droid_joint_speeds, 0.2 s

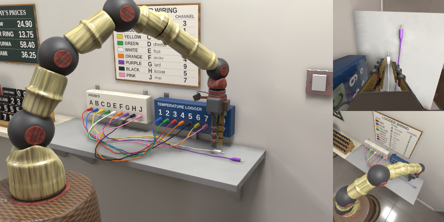R joints 32 25 24 76 1 55 54, 589 -349 48, 0 1 -100, -100 -5 0, 22. Torso joints 146. Base. Camera -637 -837 549, 83 48 -28, 49 -87 -3

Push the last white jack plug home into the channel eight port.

[0.00, 0.02, 0.00, -0.01, 0.00, 0.00, 0.00, 0.83, 0.000, 0.000, 0.000, 0.00]
